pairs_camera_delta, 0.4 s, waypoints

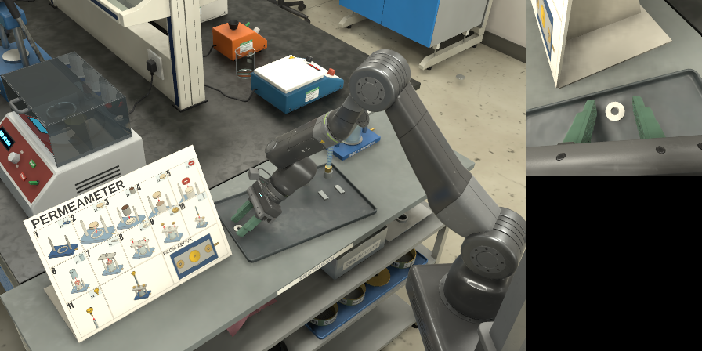R -64 131 1570, -69 67 28, -31 -62 72, 44. Base. Camera 1140, 1 -76 -65

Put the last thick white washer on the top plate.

position x=+0 y=+0 z=+0 grip=-40 | base forward=+0 left=+0 turn_left=+0.0
